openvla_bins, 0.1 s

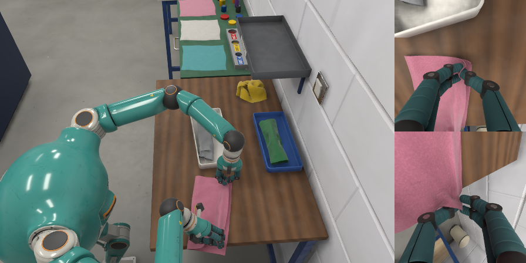R 68 369 1030, 61 59 52, 78 -34 -52, 0, tips 0 -6 143, 12 7 145, -12 6 145. L 112 188 1200, -4 67 75, 99 14 -7, 0, tips 0 6 146, 12 -3 147, -12 -5 147. Base. Camera 1045, -1 -68 -74

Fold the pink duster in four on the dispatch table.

127 130 130 128 128 128 0 128 128 128 128 128 128 128 128 128 128 130 130 128 128 128 0 128 128 128 128 128 128 128 128 128 128 128 128
